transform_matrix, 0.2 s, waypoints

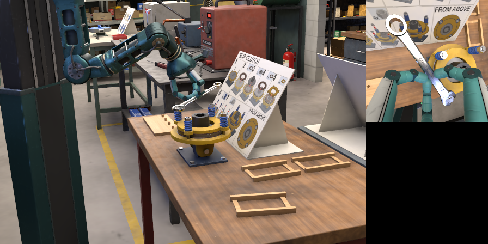R 384 197 158, 37 10 -92, 15 -99 -4, 9, tips 0 -8 135, 21 12 137, -6 3 136. Base. Camera 1095 -1080 529, -49 82 -29, 86 50 -4
matrix: 0.916 0.155 0.371 0.384 0.128 -0.987 0.097 0.197 0.381 -0.041 -0.924 0.158; gripper: 0.009; thumb: 0.000 -0.008 0.135; index: 0.021 0.012 0.137; middle: -0.006 0.003 0.136
base: 0.000 0.000 0.000

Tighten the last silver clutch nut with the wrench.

matrix: 0.921 -0.001 0.391 0.398 -0.020 -0.999 0.045 0.193 0.390 -0.049 -0.920 0.159; gripper: 0.000; thumb: 0.000 -0.005 0.134; index: 0.016 0.009 0.134; middle: 0.000 0.001 0.132
